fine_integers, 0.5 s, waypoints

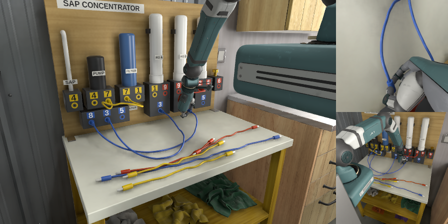R 699 -134 61, 45 -61 -65, 0 72 -69, 3, tips 18 34 106, 18 58 108, 7 45 62. Camera -136 478 404, 82 -48 -32, -51 -86 1
69877,-13422,6116,-2445,25051,-10005,266,1784,3401,10631,1830,5827,10767,677,4507,6223

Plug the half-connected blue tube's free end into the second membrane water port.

71040,-13482,6770,-2663,25079,-10075,23,1912,4698,9925,2082,4522,10075,679,4509,6213
